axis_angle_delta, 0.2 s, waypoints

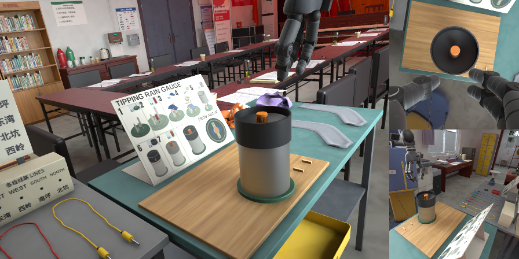R 598 118 344, 22 12 -97, 57 -82 3, 46, tips 0 -35 177, 15 33 178, -15 34 178. Camera 62 497 456, 90 -25 -35, -30 -94 -12

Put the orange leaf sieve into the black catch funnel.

done
